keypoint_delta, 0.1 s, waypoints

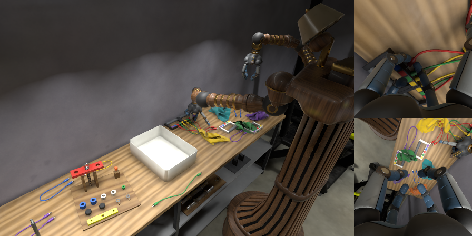R 583 683 1677, 0 100 0, -41 0 91, 44, tips 0 -32 178, 31 0 179, 0 31 178, -32 0 179. L 208 1151 1757, 0 100 0, 84 0 -55, 162, tips 0 147 155, 19 0 180, 0 -34 132, -12 2 178. Base. Camera 1170, 3 54 84, 100 -5 0

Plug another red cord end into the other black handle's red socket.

R500500500503500497499500505t500500500i500500500m500500500r500500500 L499499499500501500501500501t500501499i493500499m500500501r492492501 B500500500
